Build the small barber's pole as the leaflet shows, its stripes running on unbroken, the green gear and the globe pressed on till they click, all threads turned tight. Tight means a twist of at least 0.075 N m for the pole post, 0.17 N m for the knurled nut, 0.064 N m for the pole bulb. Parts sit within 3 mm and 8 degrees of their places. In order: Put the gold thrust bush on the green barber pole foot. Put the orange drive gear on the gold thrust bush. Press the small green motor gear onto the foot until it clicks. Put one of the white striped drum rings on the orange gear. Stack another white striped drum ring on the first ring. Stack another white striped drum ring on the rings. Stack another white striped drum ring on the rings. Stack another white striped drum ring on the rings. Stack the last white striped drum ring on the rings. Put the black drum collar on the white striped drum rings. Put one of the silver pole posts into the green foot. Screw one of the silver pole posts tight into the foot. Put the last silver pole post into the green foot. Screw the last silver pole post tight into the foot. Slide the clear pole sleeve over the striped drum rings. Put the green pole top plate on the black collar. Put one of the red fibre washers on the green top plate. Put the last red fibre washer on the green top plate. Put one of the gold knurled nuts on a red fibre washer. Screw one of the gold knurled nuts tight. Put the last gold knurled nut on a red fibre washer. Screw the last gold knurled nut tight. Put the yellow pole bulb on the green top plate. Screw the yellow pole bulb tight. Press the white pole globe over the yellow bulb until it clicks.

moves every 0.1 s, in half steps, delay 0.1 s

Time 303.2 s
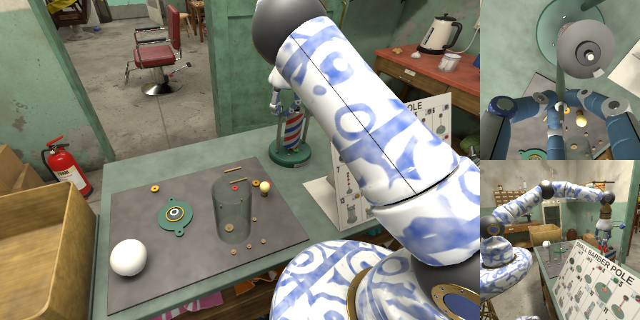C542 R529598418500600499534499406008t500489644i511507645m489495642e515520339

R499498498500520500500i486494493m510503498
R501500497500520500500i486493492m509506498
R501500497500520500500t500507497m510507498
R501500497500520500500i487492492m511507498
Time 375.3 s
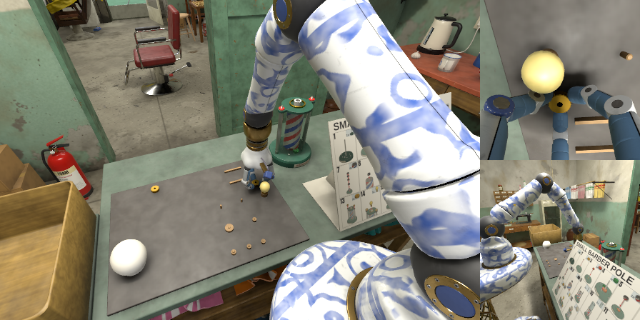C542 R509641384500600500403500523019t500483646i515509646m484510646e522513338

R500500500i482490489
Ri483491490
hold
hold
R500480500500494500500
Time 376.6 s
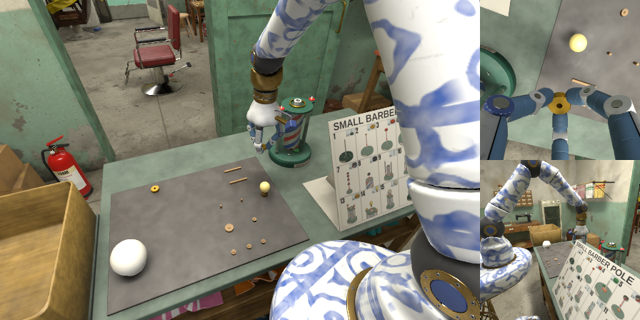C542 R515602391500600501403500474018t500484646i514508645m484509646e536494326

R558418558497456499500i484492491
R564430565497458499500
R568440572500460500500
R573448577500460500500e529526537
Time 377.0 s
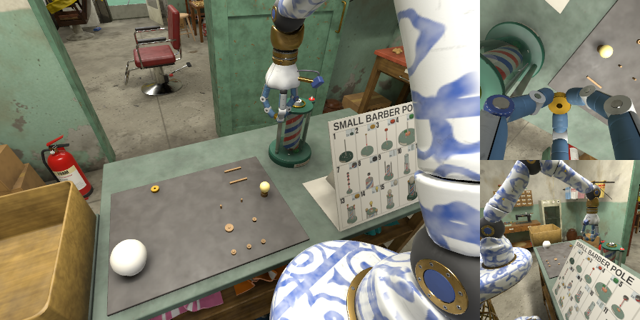C542 R529586405500600500416500445018t500484646i514508645m484509646e545495331

R575452578500460500500
R575454576500460500500
R575460576500460500500
R571484573502456499500
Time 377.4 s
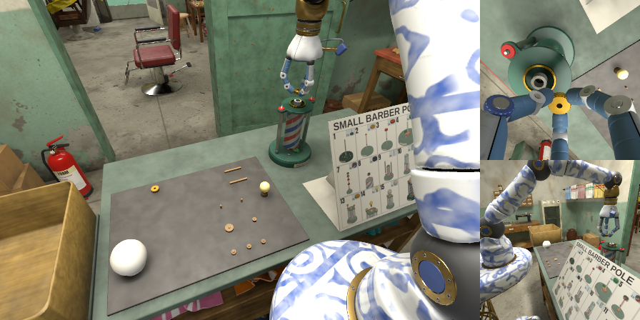C542 R545576421500600499436499423018t500484646i514508645m484509646e552505341

R563512566503452501500
R539536543501462502500
R517544518500474500500
R503532505502486499500
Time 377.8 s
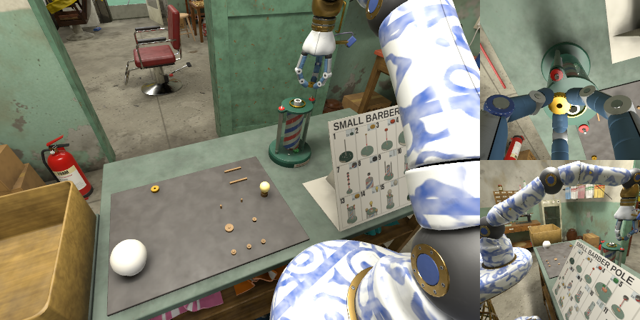C542 R554582431500600499460499408018t500484646i514508645m484509646e557517350

R500514500
R500504500
hold
Ri484493491
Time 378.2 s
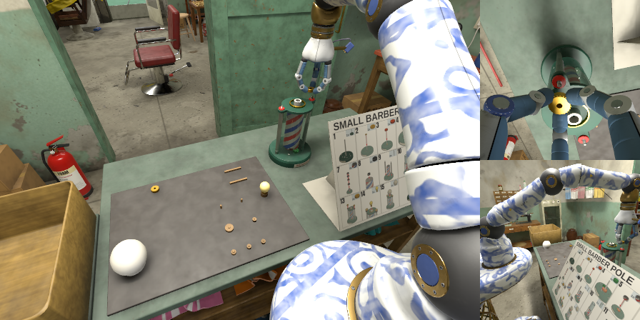C542 R554584432500600500462500407018t500484646i514508645m484509646e557517350

hold
hold
R503504501
R504506500
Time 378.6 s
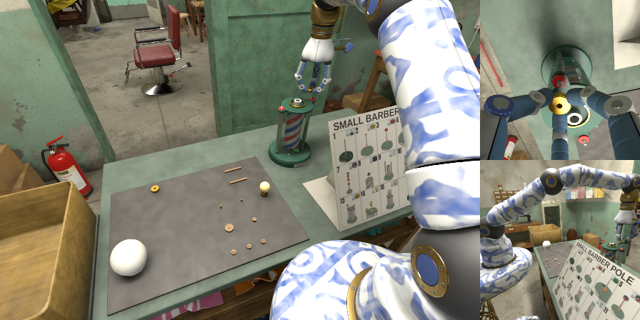C542 R554584432500600500462500407018t500484646i514508645m484509646e557517350

R507508501
R507508501
R507508501
R507508501
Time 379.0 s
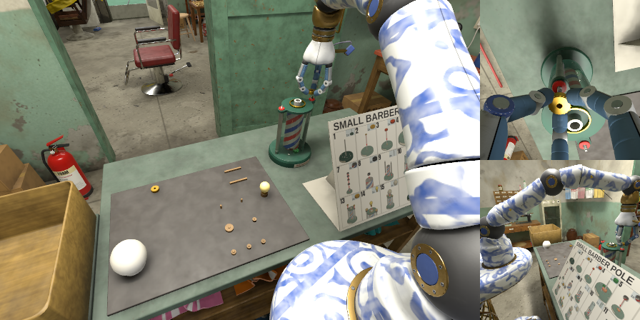C542 R556586432500600500462500407018t500484646i514508645m484509646e558517351

R504510500
R503510501
R502508499
R502510499
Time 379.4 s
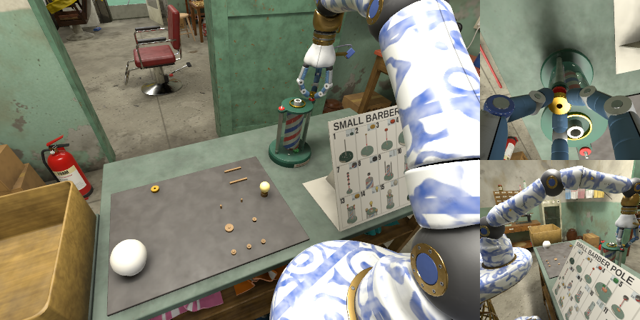C542 R556588432500600500462500407017t500484646i514509645m484509646e558517351

R500500500
hold
hold
hold
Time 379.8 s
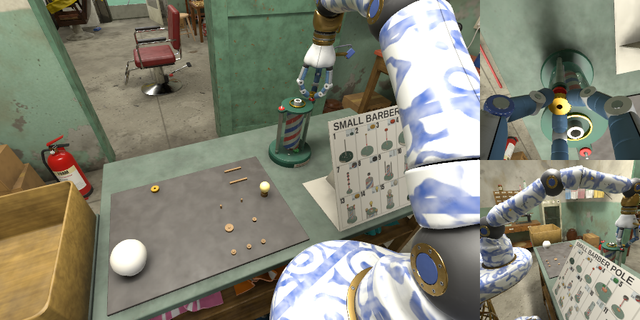C542 R556588432500600500462500407017t500484645i513509645m483509646e558517351

Ri485492492m519490489
hold
hold
R500496500
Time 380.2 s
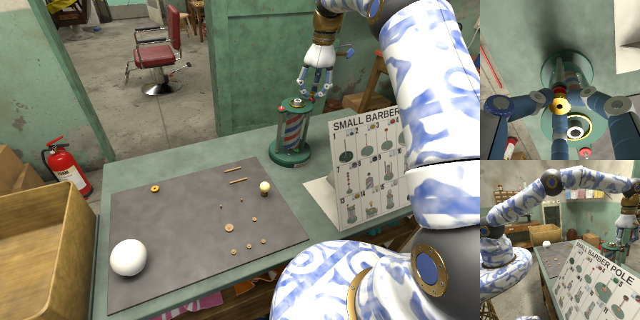C542 R556588432500600500462500407018t500484645i513509645m484509646e558517351

R500492500
R497486499
R493480499
R490482498
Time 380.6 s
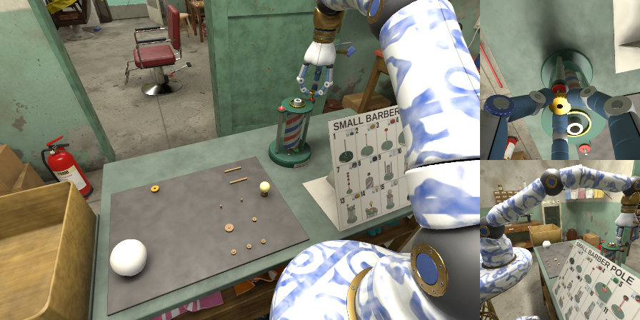C542 R556585432500600500462500407018t500484645i513509645m484509646e558517350

R490490498
R493496499498498501500t499512494m520490489
R496498500
R498498501500500500500
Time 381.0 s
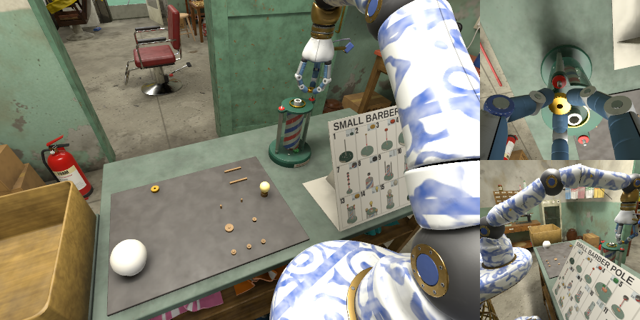C542 R554584432500600500463499407018t500484645i514509645m484510646e557517351

hold
hold
hold
R502502499
R506504499
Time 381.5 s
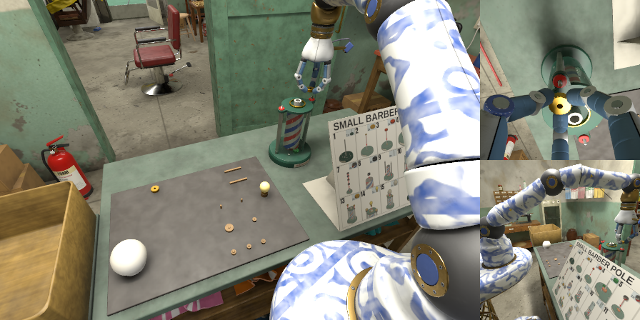C542 R554584432500600500463500407018t500484645i514509645m484510646e557517351

R509506500
R507508501
R507508501
R507508501
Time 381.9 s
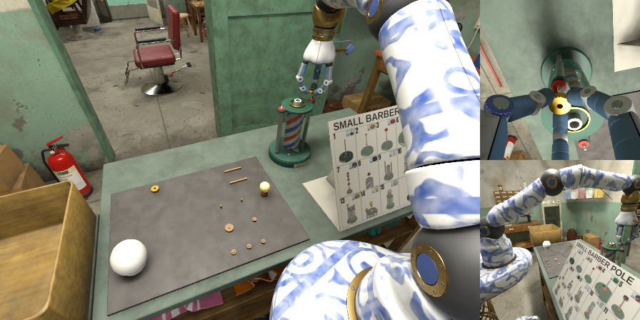C542 R556585432500600500463500407018t500484645i514509645m484510646e558517351

R507508501
R505508502
R504510500
R502510499
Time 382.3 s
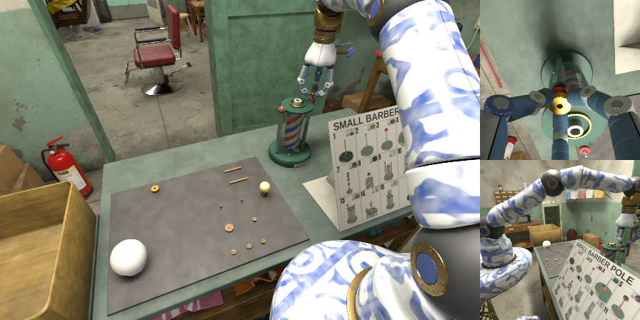C542 R557588432500600500463500407018t500484645i514509645m484510646e559518351

R500510500
R500512500
R500508500
R500498500
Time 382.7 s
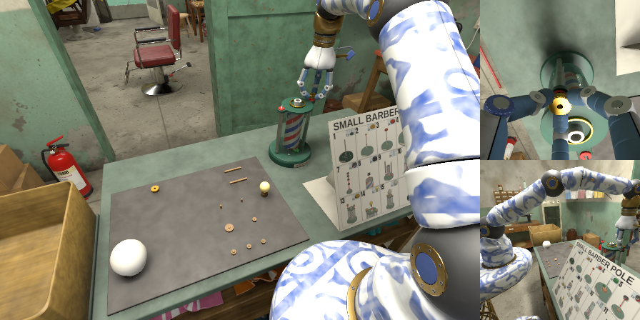C542 R557589432500600500463500407018t500484645i514509645m484510646e559518351

hold
R500500500
hold
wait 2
R502500499500522500500
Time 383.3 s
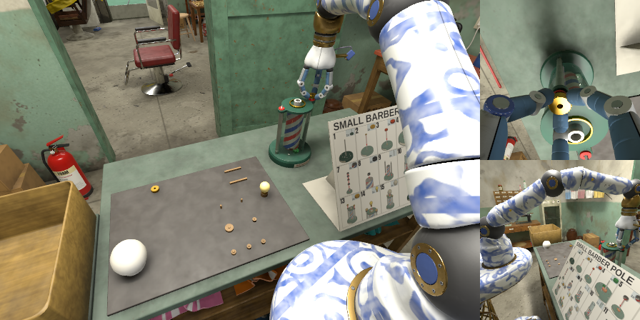C542 R557589432500600500463500407018t500484645i514509645m484510646e559518351

R501500497499550498500
R501500497499582498500
R501500497500606500500
R500500496500614500500
